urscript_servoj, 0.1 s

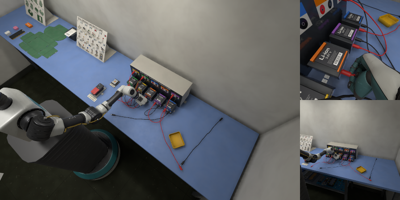R joints 37 0 50 -25 -68 107, 622 -302 18, 40 23 -89, -1 -97 -26, 0, tips 13 43 102, 19 54 106, 7 44 65, -10 40 58, -21 40 52. Torso joints 442. Base. Camera 140 -772 1207, 37 31 -87, 61 -79 -3
servoj([0.6371, 0.0070, 0.8667, -0.4360, -1.1865, 1.8616])
rq_move(255)
set_thumb([0.013, 0.043, 0.102])
set_index([0.019, 0.054, 0.106])
set_middle([0.007, 0.044, 0.065])
set_ring([-0.010, 0.040, 0.058])
set_little([-0.021, 0.040, 0.052])
set_torso([0.442])
set_base([0.000, 0.000, 0.0000])

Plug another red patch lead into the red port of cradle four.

servoj([0.6601, 0.0020, 0.8444, -0.4405, -1.1753, 1.8618])
set_thumb([0.020, 0.058, 0.091])
set_index([0.023, 0.035, 0.093])
set_middle([0.007, 0.044, 0.064])
set_ring([-0.010, 0.041, 0.057])
set_base([0.000, 0.000, -0.0001])
